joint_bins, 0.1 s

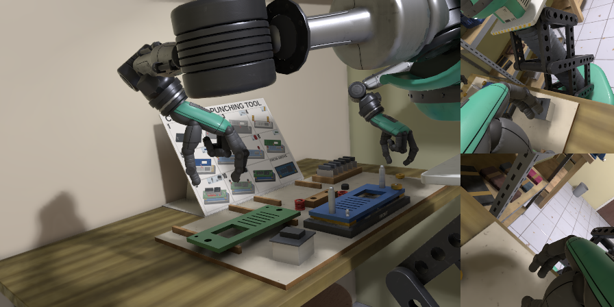R joints 100 64 -121 101 105 -98 -154, 335 -346 893, -1 0 -100, -99 -14 1, 33, tips 15 23 124, 24 71 126, 6 71 125, -10 40 66, -22 39 59. L joints 69 79 -67 103 121 -100 -104, 341 329 1003, -1 0 -100, 64 77 -1, 53, tips 15 -13 124, 24 -81 125, 6 -81 125, -10 -40 66, -21 -39 60. Torso joints 305. Base. Camera -220 815 1178, 72 -67 -18, -69 -72 -9

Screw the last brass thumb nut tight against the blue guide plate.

124 128 128 112 132 131 124 88 128 128 128 128 128 128 128 128 128 128 128 128 128 128 128 128 128 128 128 128 128 128 140 128 128 128 128 128 128 128 128 128 128 128 128 128 128 128 129 128 128 128
